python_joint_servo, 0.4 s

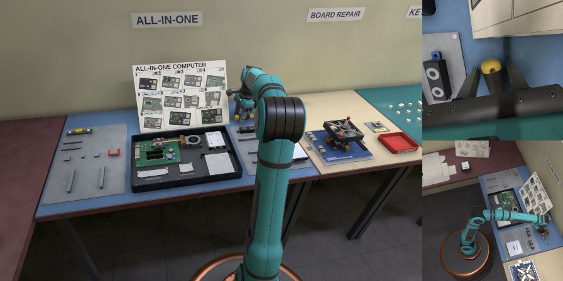R joints 5 14 96 10 74 64, 771 -27 10, -5 17 -98, 95 30 0, 50. Camera -293 213 786, 75 -8 -65, -7 -100 3
arm.servo_j([0.089, 0.250, 1.672, 0.170, 1.285, 1.121])
arm.gripper.move(0.050)

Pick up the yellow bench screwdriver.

arm.servo_j([0.089, 0.250, 1.672, 0.170, 1.287, 1.121])
arm.gripper.move(0.044)
